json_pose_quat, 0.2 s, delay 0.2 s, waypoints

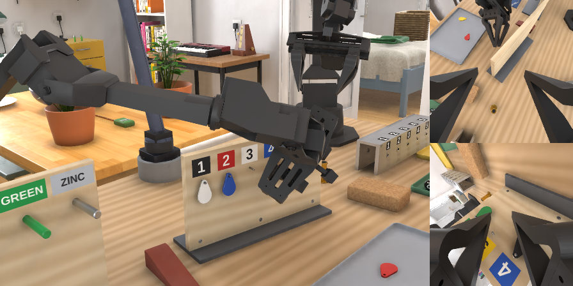R 372 40 105, -47 65 -60, -9 -71 -70, 30. L 303 157 216, 26 -60 -76, -88 -47 7, 66. Camera 847 -529 402, -74 60 -32, 64 77 -3
{"right": {"position": [0.372, 0.040, 0.105], "rotation": [0.379, -0.892, -0.051, 0.240], "gripper": 0.030}, "left": {"position": [0.303, 0.157, 0.216], "rotation": [0.205, 0.811, -0.472, 0.279], "gripper": 0.066}}

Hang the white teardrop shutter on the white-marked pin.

{"right": {"position": [0.363, -0.042, 0.103], "rotation": [0.272, -0.923, -0.022, 0.272]}, "left": {"position": [0.303, 0.157, 0.215], "rotation": [0.206, 0.811, -0.471, 0.279]}}
